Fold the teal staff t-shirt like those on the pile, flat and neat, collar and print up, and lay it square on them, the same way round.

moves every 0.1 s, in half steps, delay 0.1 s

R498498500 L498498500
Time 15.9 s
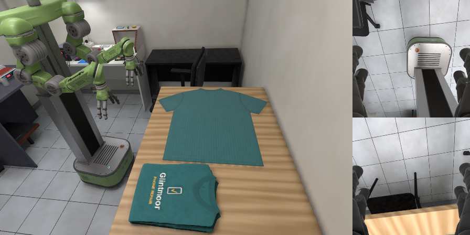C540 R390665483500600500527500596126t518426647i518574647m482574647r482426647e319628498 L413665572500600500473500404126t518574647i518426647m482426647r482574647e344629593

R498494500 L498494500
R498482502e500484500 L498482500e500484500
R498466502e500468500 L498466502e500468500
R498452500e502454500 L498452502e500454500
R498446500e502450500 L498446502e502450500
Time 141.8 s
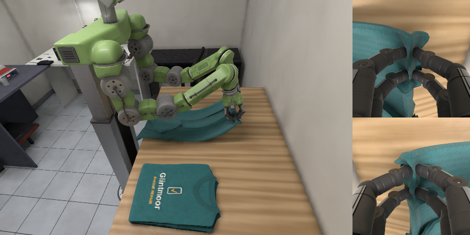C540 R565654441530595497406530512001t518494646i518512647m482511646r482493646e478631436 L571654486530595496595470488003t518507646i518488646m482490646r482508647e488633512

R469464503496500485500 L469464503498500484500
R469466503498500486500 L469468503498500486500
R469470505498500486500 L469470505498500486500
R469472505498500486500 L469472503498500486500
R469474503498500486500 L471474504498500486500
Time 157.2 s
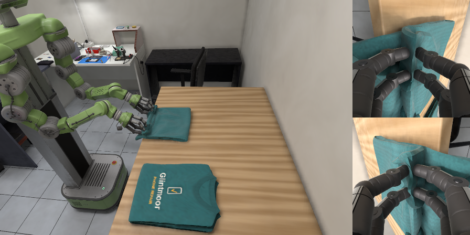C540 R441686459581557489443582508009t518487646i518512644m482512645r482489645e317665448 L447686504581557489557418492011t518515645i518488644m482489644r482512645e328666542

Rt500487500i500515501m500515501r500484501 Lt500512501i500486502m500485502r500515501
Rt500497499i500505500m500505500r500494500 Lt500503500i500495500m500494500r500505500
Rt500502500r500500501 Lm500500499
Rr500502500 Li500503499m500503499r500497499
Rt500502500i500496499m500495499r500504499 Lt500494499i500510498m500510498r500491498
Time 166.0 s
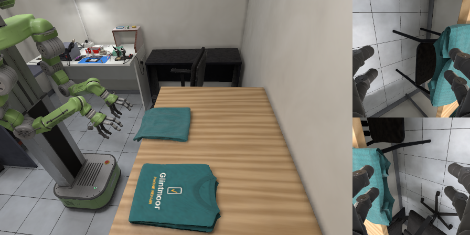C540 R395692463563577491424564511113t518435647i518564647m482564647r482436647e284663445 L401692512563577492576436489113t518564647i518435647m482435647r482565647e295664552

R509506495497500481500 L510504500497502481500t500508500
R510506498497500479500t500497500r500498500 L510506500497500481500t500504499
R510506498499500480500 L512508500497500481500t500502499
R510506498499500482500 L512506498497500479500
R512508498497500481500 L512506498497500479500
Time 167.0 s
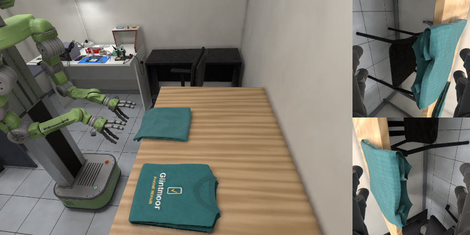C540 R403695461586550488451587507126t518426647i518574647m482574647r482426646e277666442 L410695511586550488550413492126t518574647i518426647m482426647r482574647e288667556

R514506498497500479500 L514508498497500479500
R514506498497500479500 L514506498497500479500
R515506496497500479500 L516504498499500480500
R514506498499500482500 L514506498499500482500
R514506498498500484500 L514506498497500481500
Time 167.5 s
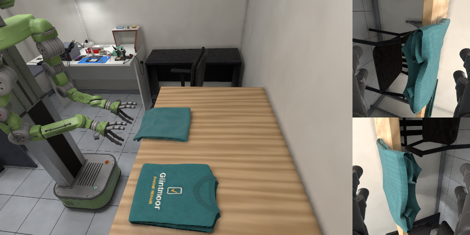C540 R407697460593533487467594505126t518426647i518574647m482574647r482426646e277668442 L414697510593533487533406494126t518574647i518426647m482426647r482574647e289669555

R512506498496500483500 L514506498496500483500
R512504498496500483500 L514506500498498484500
R512504498498500484500 L512504498498500484500
R512506498498500484500 L510504498496500485500
R512504498498500486500 L510504498496500485500
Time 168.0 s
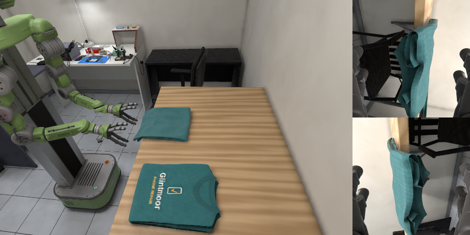C540 R411698460597518486482598503126t518426647i518574647m482574647r482426646e280671444 L418698510597518486518402496126t518574647i518426647m482426647r482574647e291672554

R510502498498500486500 L512504500498500486500
R510504500498500486500 L510502500498500486500
R510504500498500488500 L510502500498500488500
R508502499500500488500 L508502499498500490500
R506502499500500490500 L508500499498500490500
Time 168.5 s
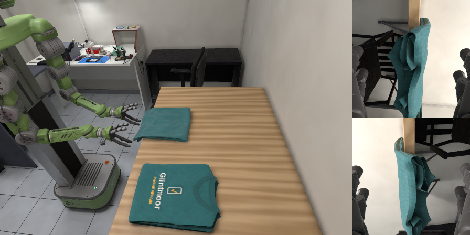C540 R415699459599506486494600501126t518426647i518574647m482574647r482426646e283673445 L422699509599506486506400498126t518574647i518426647m482426647r482574647e294673552

R506500499500500490500 L506500499500500490500
R504500499499500494500
hold
hold
hold
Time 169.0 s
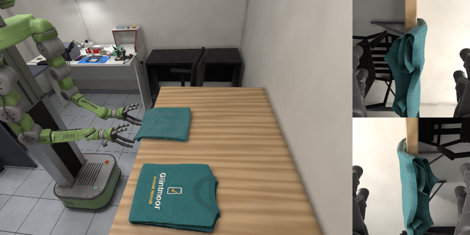C540 R416699459599500486500600501126t518426647i518574647m482574647r482426646e285673446 L423699509599501486501400499126t518574647i518426647m482426647r482574647e296673551

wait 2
R498498502
L498500500
hold
R498498500
hold
L500498500
R506498499 L508498499
R516498498 L516498498498500498500
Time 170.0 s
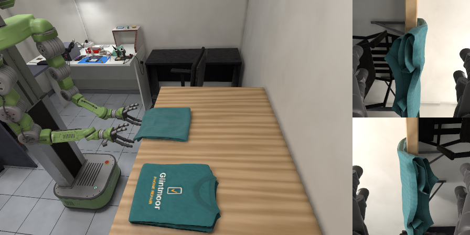C540 R417699459599500486500600501126t518426647i518574647m482574647r482426646e285673446 L424699509599501486501400499126t518574647i518426647m482426647r482574647e297674551

R525498498 L525498498
R531500497 L531500497
R535500495 L535500497
R535500495 L537500498
R537500496 L537498496
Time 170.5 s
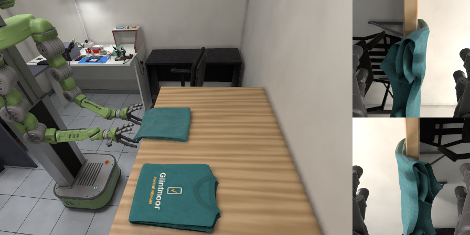C540 R425699458599500486500600501126t518426647i518574647m482574647r482426646e293674448 L432699508599500486500400499126t518574647i518426647m482426647r482574647e304674547

R539498496498500500500 L539498496
R539498496 L539500496
R537500496 L537498496498500500500
R533500495 L535498497
R531500497 L531498499
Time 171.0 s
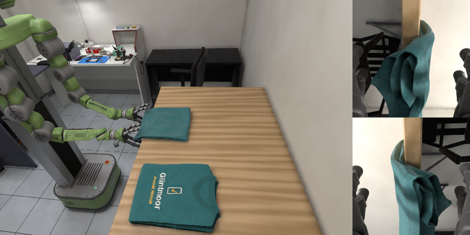C540 R436699457599500486500600500126t518426647i518574647m482574647r482426646e303673450 L443699507599499486499400500126t518574647i518426647m482426647r482574647e314673543

R525498498 L527500498
R521498497 L521500497
L510498500
R502498500
hold
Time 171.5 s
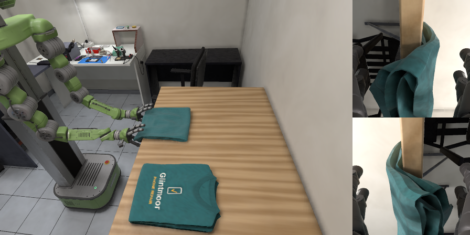C540 R441699457599500486500600500126t518426647i518574647m482574647r482426646e307673451 L448699507599499486500400500126t518574647i518426647m482426647r482574647e318673542

R498498500 L498498500
hold
hold
hold
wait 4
R496496501t500504500i500496500m500496500r500504500 L496498501t500496500i500504500m500504500r500496500
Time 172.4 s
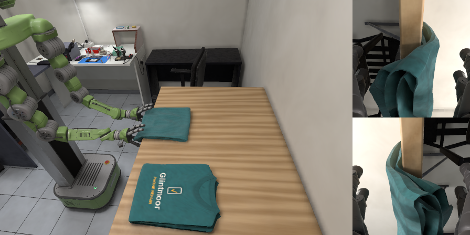C540 R441699456599500486500600500126t518426647i518574647m482574647r482426646e307673451 L448699507599500486500400500126t518574647i518426647m482426647r482574647e318673541

R494496501t500510500i500490500m500490500r500510500 L492496501t500490500i500509500m500509500r500490500
R492496501t500511500i500488500m500489500r500512500 L492494501t500488500i500511500m500511500r500489500
R490494500t500510499i500489499m500490499r500511499 L492494501t500490499i500510499m500510499r500490499
R491494503t500507499i500489499m500490499r500511499 L492494501t500493499i500510499m500510499r500490499
R491494503t500506500i500489500m500490500r500512500 L492494501t500494500i500511500m500511500r500489500
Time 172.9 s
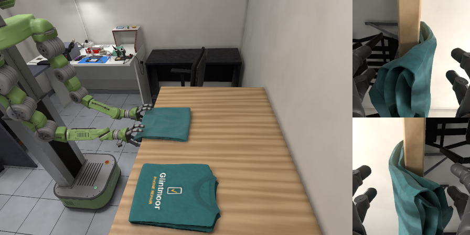C540 R439698457599500486500600500103t518440647i518559646m482560647r482441646e305673451 L446699507599500486500400500103t518560646i518441647m482441647r482559647e316673542

R492496501t500505500i500488500m500489500r500513500 L492494501t500494500i500512500m500512500r500488500
R492496501t500506500i500494500m500489500r500506500 L492496501t500494500i500511500m500511500r500489500
R492496501t500507500i500495500m500496500r500506500 L492496501t500493500i500505500m500505500r500495500
R492494501t500508500i500496500m500495500 L492494501t500492500i500504500m500504500r500496500
R492494501t500500501i500495500m500495500r500506500 L492494501t500501501i500505500m500505500r500495500
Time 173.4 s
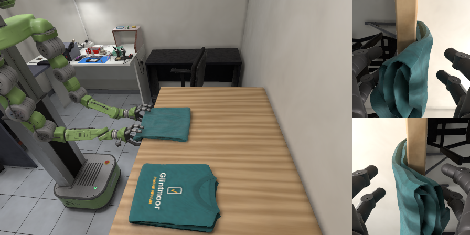C540 R437698457599500486500600500082t518450647i518548646m482548647r482453646e303673451 L444698507599500486500400500081t518550646i518453647m482453647r482547647e314673543

R491494503t500510500i500478498m500478498r500521498 L492496501t500491501i500522498m500522498r500478498
R491496503t500501500i500499500m500499500r500500501 L492496501t500499500i500501500m500501500r500499500
R492496501t500502499i500498500m500498500r500502500 L492496501t500492499i500507499m500507499r500493499
R492494501t500500499i500510501m500510501r500489501 L492496501t500500499i500489501m500489501r500511501
R492494501m500506500r500494500 L492494501
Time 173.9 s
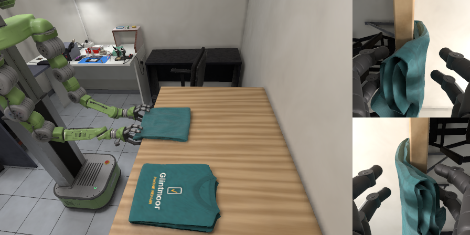C540 R435697457599500486500600500072t518453647i518541646m482541647r482459647e301673450 L443697507599500486500400500066t518544646i518462646m482462646r482538646e312674544

R492496501t500501500 L492494501
R492496501 L492494501
R492496501 L492496501
R494496501 L492496501
R496496501
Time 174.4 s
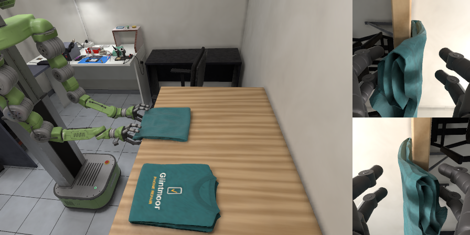C540 R434696457599500486500600500075t518454647i518545647m482545647r482455647e300673450 L441696507599500486500400500074t518545646i518455647m482455647r482545647e311674544

L498496502
R498498500
hold
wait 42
R498496500t500505500i500495500m500495500r500505500 Lt500494501i500504500m500504500r500496500
L500496500
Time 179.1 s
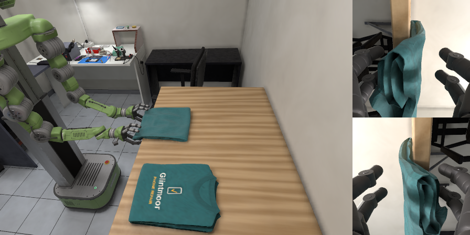C540 R434696457599500486500600500073t518455647i518544647m482545647r482455647e300673450 L441696508599500486500400500073t518544646i518455647m482455647r482545647e310674544

R500494500t500505500m500495500 L500494500t500495500i500504499m500504499
R500494500t500505500i500495500m500495500r500505500 L500492500t500495500i500505500m500505500r500495500
R500494500t500505500i500495500m500495500r500505500 Lt500495500i500505500m500505500
R500496500t500505500i500495500m500495500r500505500 L500496500t500495500i500505500m500505500r500495500
R500496500t500505500i500495500m500495500r500505500 Lt500495500i500505500m500505500r500495500
